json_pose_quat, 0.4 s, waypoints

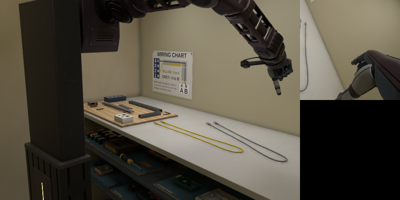R 424 -509 1143, 40 -13 -91, 88 35 33, 60, tips 13 -11 103, 13 88 104, 5 37 63, -8 33 55, -18 33 50. Base. Camera -538 -911 1287, 68 71 -20, 72 -69 0
{"arm": {"position": [0.424, -0.509, 1.143], "rotation": [0.204, 0.568, 0.795, 0.064], "gripper": 0.060, "thumb": [0.013, -0.011, 0.103], "index": [0.013, 0.088, 0.104], "middle": [0.005, 0.037, 0.063], "ring": [-0.008, 0.033, 0.055], "little": [-0.018, 0.033, 0.050]}, "base": [0.000, 0.000, 0.000]}

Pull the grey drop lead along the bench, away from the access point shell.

{"arm": {"position": [0.461, -0.492, 1.099], "rotation": [0.059, 0.760, 0.627, 0.163], "thumb": [0.013, -0.010, 0.103], "index": [0.013, 0.089, 0.104], "ring": [-0.008, 0.034, 0.055]}}
